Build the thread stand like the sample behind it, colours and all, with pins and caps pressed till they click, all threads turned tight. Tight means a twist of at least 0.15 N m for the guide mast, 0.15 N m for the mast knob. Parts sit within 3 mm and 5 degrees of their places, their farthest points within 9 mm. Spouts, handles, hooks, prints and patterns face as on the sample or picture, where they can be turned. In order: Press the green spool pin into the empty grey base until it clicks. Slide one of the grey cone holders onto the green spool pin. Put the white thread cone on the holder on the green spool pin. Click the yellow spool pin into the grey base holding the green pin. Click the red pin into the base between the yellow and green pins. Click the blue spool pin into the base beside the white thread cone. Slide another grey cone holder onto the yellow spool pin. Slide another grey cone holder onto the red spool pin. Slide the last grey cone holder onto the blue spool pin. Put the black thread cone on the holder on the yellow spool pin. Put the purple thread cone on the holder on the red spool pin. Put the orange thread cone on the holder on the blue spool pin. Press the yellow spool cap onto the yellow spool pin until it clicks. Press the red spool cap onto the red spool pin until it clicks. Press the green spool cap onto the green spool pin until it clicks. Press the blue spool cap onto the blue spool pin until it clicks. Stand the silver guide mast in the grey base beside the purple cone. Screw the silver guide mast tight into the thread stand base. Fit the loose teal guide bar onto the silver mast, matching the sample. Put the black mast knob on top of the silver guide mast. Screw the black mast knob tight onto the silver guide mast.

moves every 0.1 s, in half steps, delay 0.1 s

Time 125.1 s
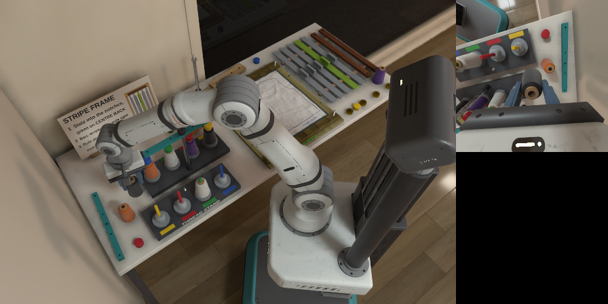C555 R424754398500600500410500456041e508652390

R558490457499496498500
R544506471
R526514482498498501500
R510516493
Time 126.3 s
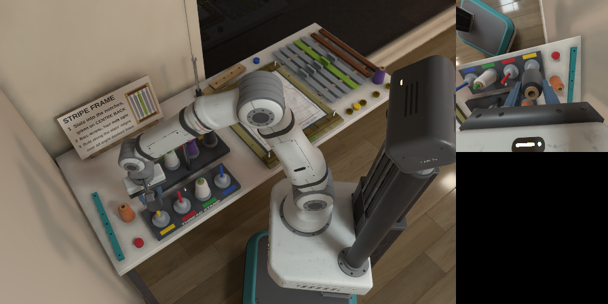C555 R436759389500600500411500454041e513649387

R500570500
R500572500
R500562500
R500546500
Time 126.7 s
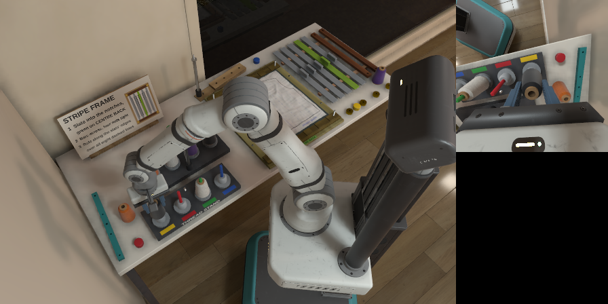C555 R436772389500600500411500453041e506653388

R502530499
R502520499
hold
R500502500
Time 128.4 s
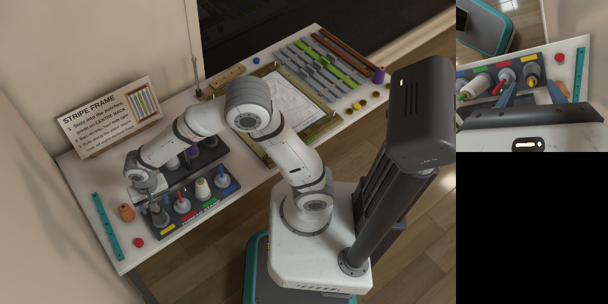C555 R436766389500600500411500453064e510651387

R521472517500504500500
R545474533502508499500
R564474549502514499500
R579476559502516501500
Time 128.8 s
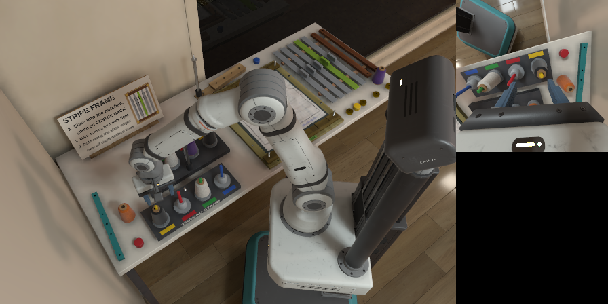C555 R445760395500600501409500459064e520646389

R585480565502518501500
R587486565502518499500
R587492565504518499500
R589496566504518499500
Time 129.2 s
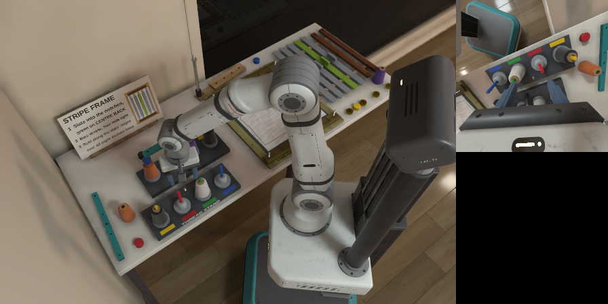C555 R461757408499600502405499470064e532643391

R589498566504520499500
R589502566504520499500
R589506566504518499500
R589506566504518499500
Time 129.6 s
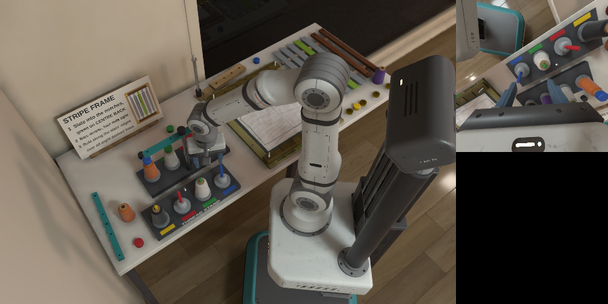C555 R481757422499600504401500485064e546640391

R587508567504518499500
R587510567504518499500
R588510569504518499500
R588510569504518499500
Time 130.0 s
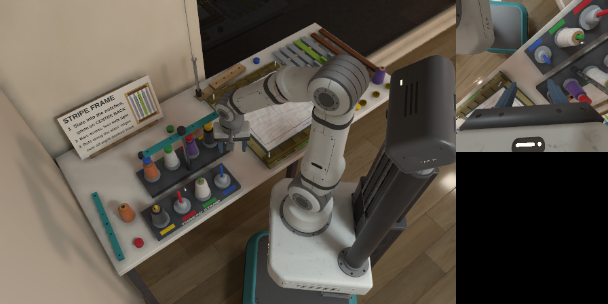C555 R500759437499600506400500498064e553640388

R587512567504518499500
R587512567504518499500
R589512566504518499500
R590512568503520497500
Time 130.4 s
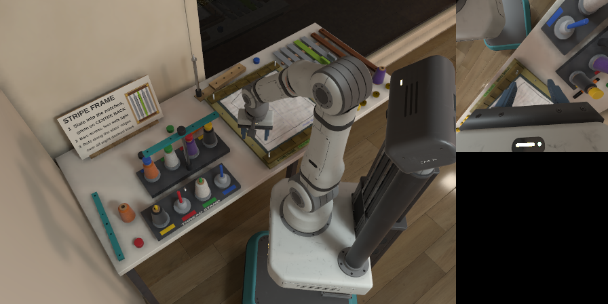C555 R522762453500600508401499513064e554640389

R588512569503520497500
R586512569503518497500
R588514569503518497500
R590514570504518499500
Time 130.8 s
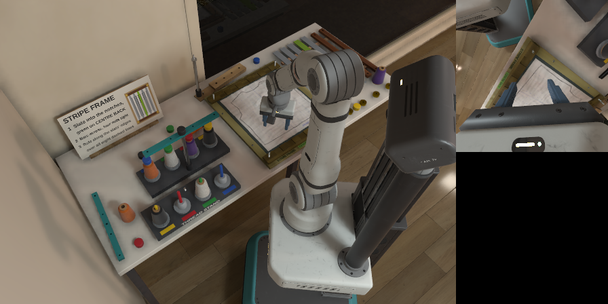C555 R538764466502600509403500526064e553640395

R590512568504518499500
R590512568503518497500
R588512569503518497500
R588512571503518497500
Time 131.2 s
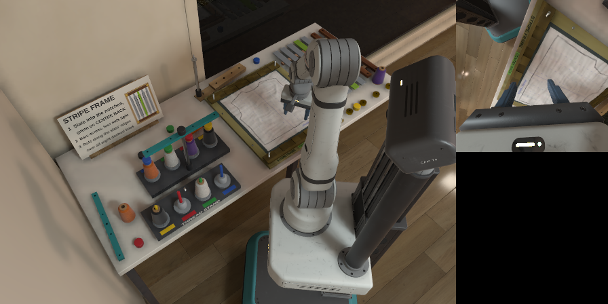C555 R560767482504599511409499541064e556642410

R590510570503518497500
R590512568503518497500
R590512568503520497500
R590510570503520497500
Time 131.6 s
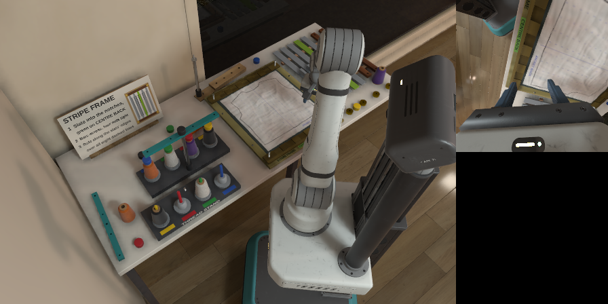C555 R580770496507599512415500553064e562647423

R590510570503518497500
R590510570503518497500
R590510568501518498500
R590508568501518498500
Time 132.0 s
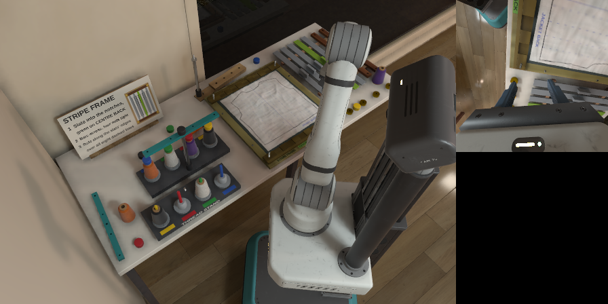C555 R599772511510599512423500564064e571654436

R590508568503518497500
R590508568503518497500
R589506566503518497500
R589506566501520498500
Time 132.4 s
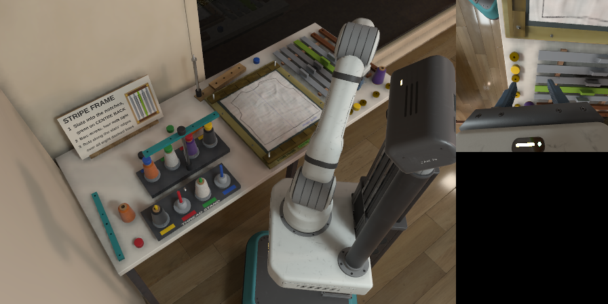C555 R619773526513598512433500574064e581664447

R589504566501520496500
R589504566503518495500
R589502566503518497500
R584502564503516497500
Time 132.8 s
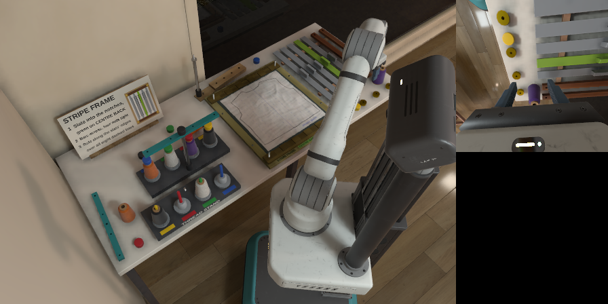C555 R639774540517598511444500583064e591678458

R574502558501516498500
R559500546501512498500
R542500532501508498500
R526504518501506498500
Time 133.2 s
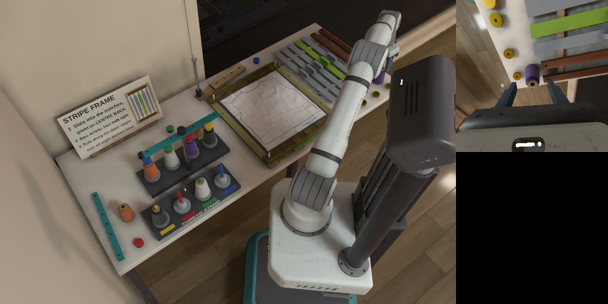C555 R652774550519598510452500588064e598693465

R510514507
R501514502
hold
hold
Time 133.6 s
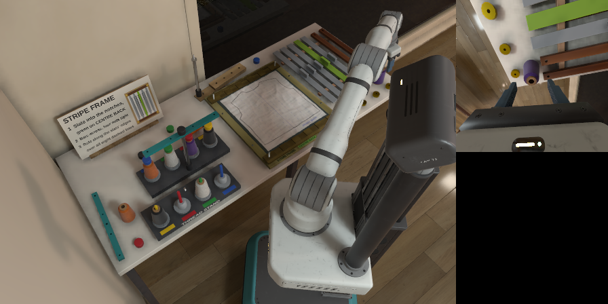C555 R653776551519598510454500589064e599696466

R500500500
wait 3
R502506499
R504516501
R504528501
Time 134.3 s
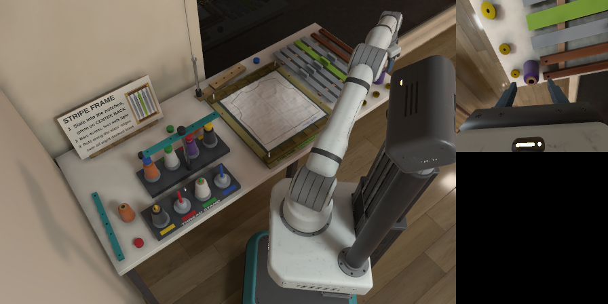C555 R654778551519598510454500589064e599697466

R502536499
R502538499
R500538500
R500528500
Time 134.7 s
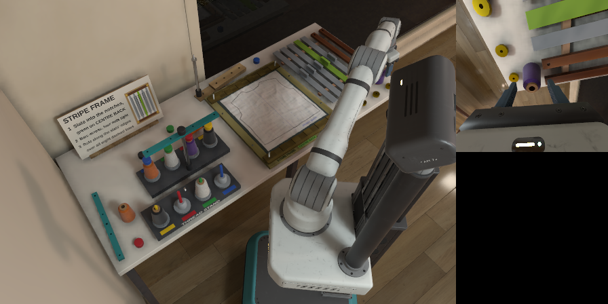C555 R654784551519598510454500589064e600700467

R500516500
hold
hold
R498500501500500500460
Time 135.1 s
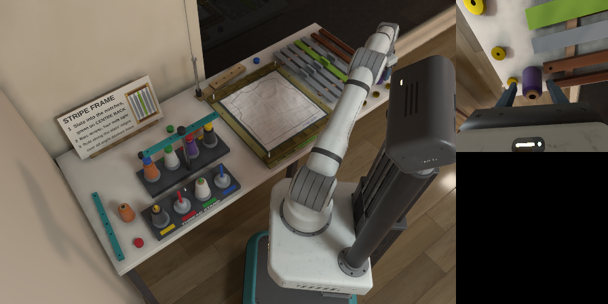C555 R654789551519598510454500589064e600701468

R498500501500500500460
R500500500500500500460
R500500500500500500460
R500500500500500500460
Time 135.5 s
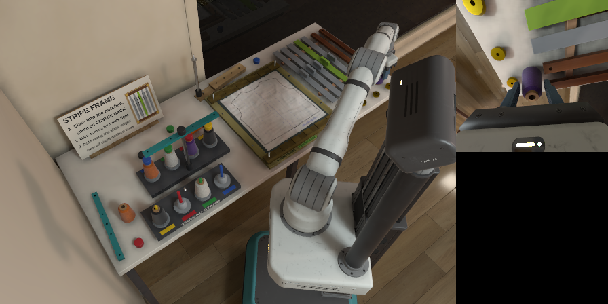C555 R654789551519598510454500589045e600701468

R500500500500500500490
R500498500500500500490
R500488500500500500490
R498472499
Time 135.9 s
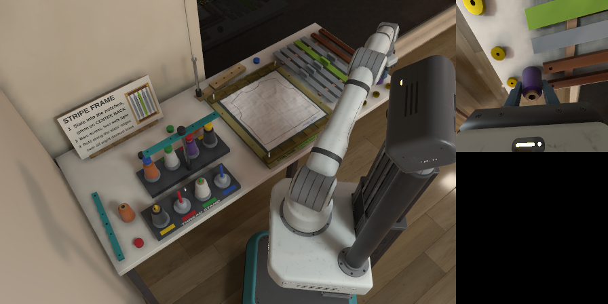C555 R654788551519598510454500589041e600702468

R487448491
R474432482
R453432465
R436444451500502500500
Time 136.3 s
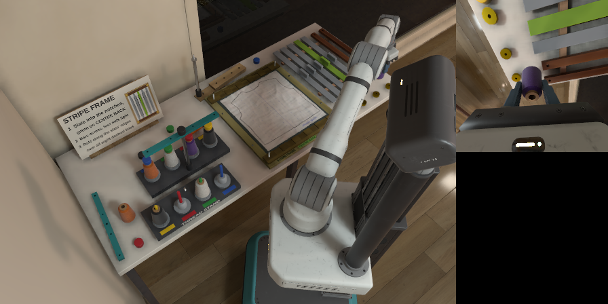C555 R649775547520598510454500589041e596688463

R424458443
R416470438498504501500
R414480437498506501500
R414484437
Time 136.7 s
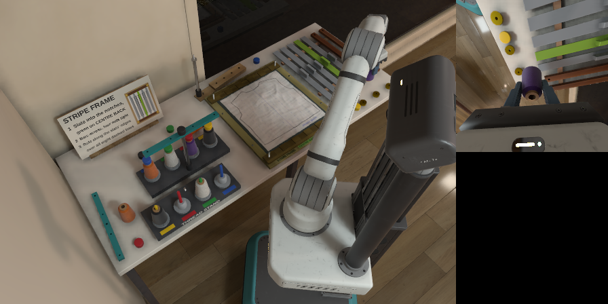C555 R631768534520597510456500590041e585670452

R413488435501506502500
R413490435500508500500
R414492437498508501500
R414492437498508501500
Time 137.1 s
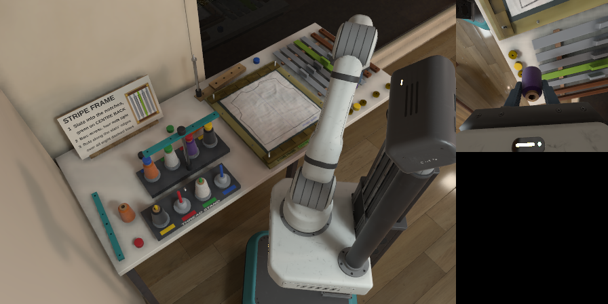C555 R614766521521597509460500592041e577660444

R415492435498508501500
R415490435498508501500
R414490437501510502500
R414492437501510502500
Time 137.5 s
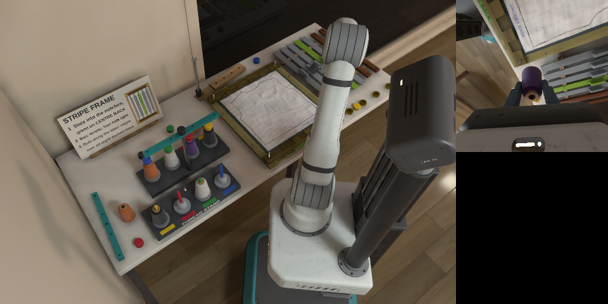C555 R593764506521597508467500594041e565650430

R414490437498512501500
R414490437498512501500
R414490437500512500500
R416488436500514500500
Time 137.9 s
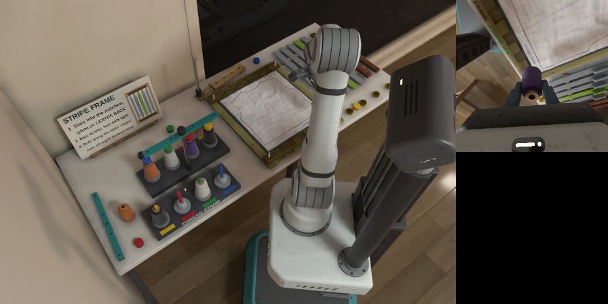C555 R574762491522597506476500597041e557645418

R416486436498514501500
R414488437499514502500
R414488437499516502500
R414486437498516501500
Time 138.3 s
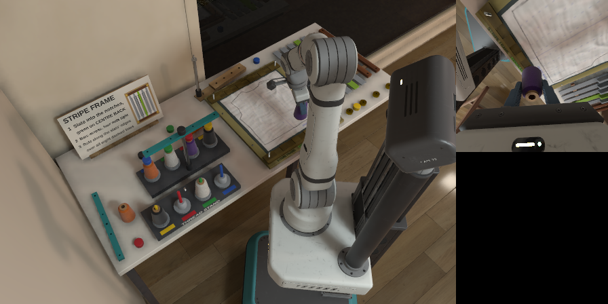C555 R556760477522597503487500599041e553642406

R414486437498516501500
R414486437501518502500
R414486437501520502500
R412484438498520501500
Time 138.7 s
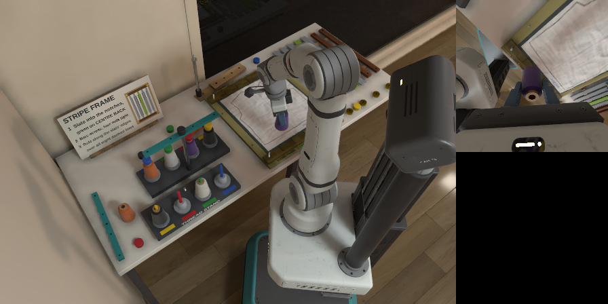C555 R537757463522597501500499600041e551640396

R412486438498520501500
R412486438499520502500
R412486438499520502500
R412486438498522501500
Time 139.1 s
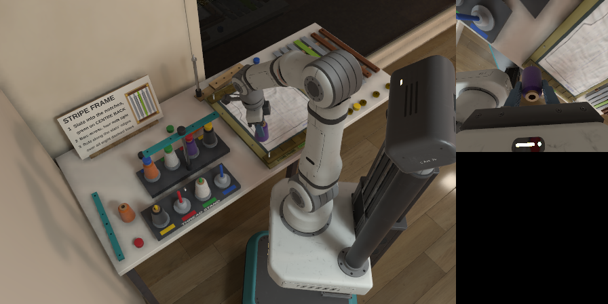C555 R520754451522598498513499599041e551640393

R411488436498522501500
R409490436499524502500
R409490436499524502500
R410490438498524501500
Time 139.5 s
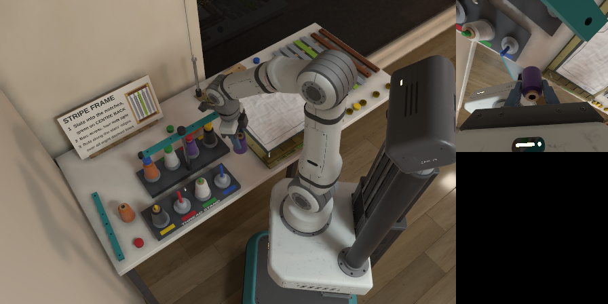C555 R499752435521598494531499595041e547640393

R409492436498526501500
R409492436498526501500
R407494437499526502500
R407496437501528502500
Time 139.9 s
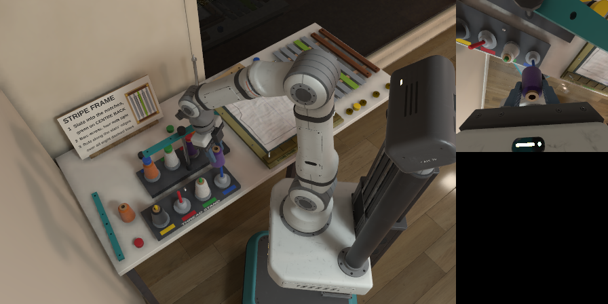C555 R480750421519598490549499587041e539641394

R409498434500530500500
R409500436498530501500
R415504441499526502500
R425508448499524502500
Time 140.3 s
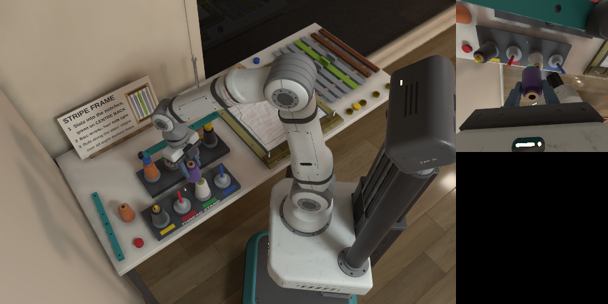C555 R462751407517598486566499575041e528644394

R444510462499518502500
R460512476498512501500
R480514487
R493516496500502500500
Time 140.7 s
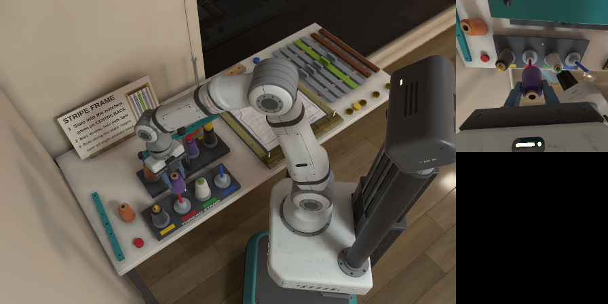C555 R453753401515597484573500568041e522646394

R500510500
hold
hold
R500510500
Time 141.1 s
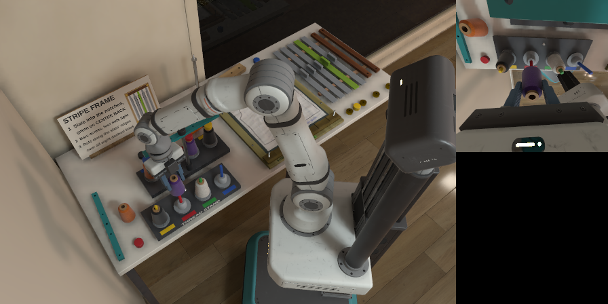C555 R453755401515598484573500568041e520646394

R502526499
R502544499
R500558500
R500570500
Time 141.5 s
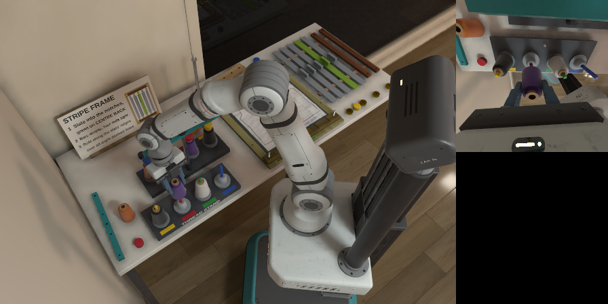C555 R453764401515597484573500568041e515648395

R500572500
R500562500
R500548500
R501532502
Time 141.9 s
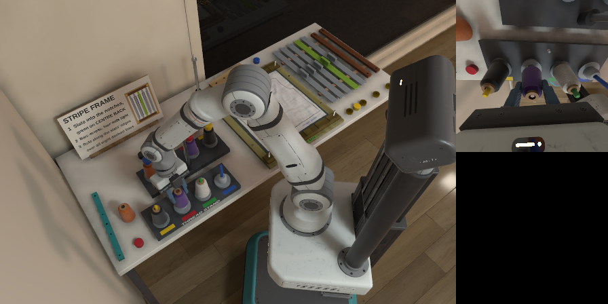C555 R453778401515597484573500568041e507653397

R501518502
R500508500
hold
hold
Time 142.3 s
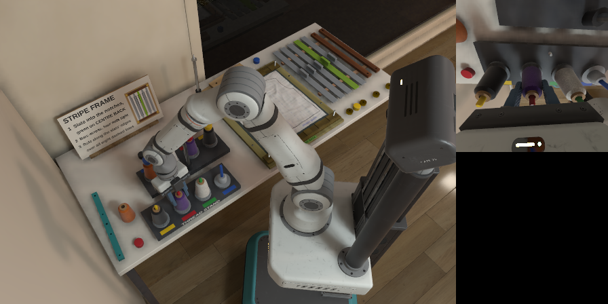C555 R453780401515598484573500568041e505654397

R500500500
hold
hold
hold
R500500500500500500510
R500500500500500500506
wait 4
R500496500500500500507
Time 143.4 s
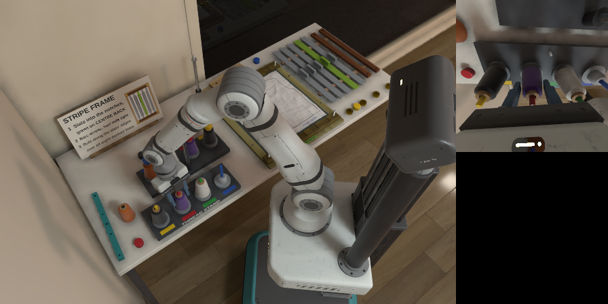C555 R453780401515598484573500568047e505654397

R500484500
R502468499
R502446499
R500438500
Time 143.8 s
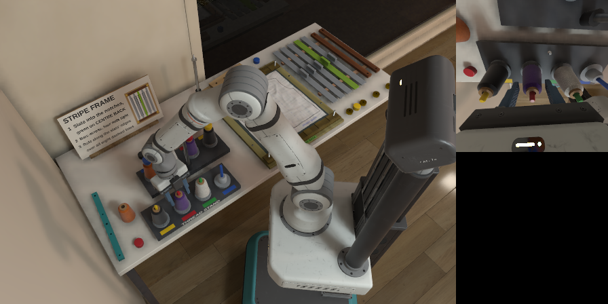C555 R453776401515598484573500568054e510651396

R500444500
R494458500501500502510
R481472497502502501500
R459482495503504503500
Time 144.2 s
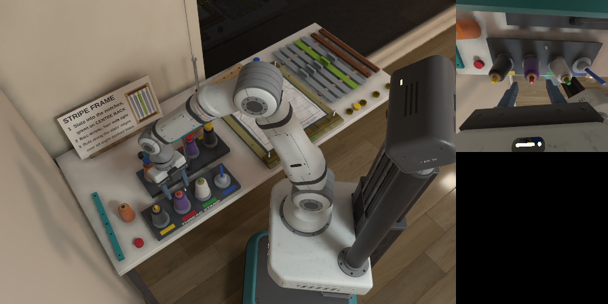C555 R452764401514598484573500568064e515649395

R431492492506506507500
R410500490508508508500
R401516488510508507500
R399530489511508509500
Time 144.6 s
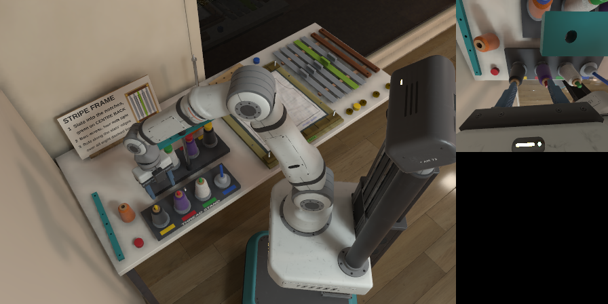C555 R436763399509599489577500564064e505654394

R402538490511508509500
R408538491511508509500
R416536490508506508500
R433528492506504507500
